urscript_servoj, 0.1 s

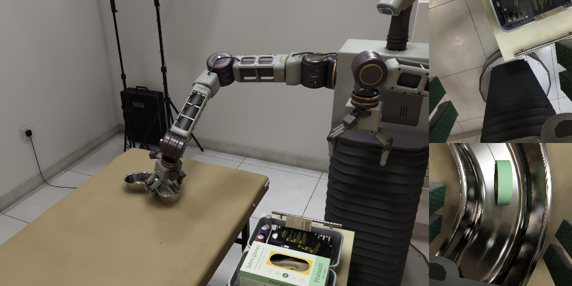R joints 84 87 -107 90 67 -80 123, 422 -711 750, -17 -39 -90, -92 40 0, 112. L joints 104 19 -84 92 -76 100 -105, 507 -31 1064, 0 0 -100, 0 -100 0, 112. Torso joints 257. Camera 1483 61 1596, -79 -41 -46, -44 90 -4
servoj([1.4730, 1.5192, -1.8695, 1.5721, 1.1648, -1.3939, 2.1518]) # right
rq_move(0) # right
servoj([1.8159, 0.3360, -1.4575, 1.6127, -1.3296, 1.7503, -1.8302]) # left
rq_move(0) # left
set_torso([0.257])

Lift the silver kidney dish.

servoj([1.4725, 1.5175, -1.8693, 1.5692, 1.1666, -1.3939, 2.1499]) # right
rq_move(91) # right
